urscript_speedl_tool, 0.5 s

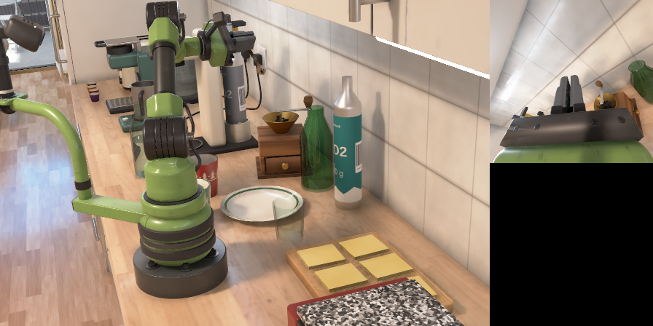R -11 297 1530, 93 3 37, 28 60 -75, 3. Camera 653, -2 37 93, 100 7 0

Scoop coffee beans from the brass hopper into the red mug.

speedl(in_tool([-0.041, 0.072, 0.041, -0.83, -0.02, -0.05]), a=5)
rq_move(254)
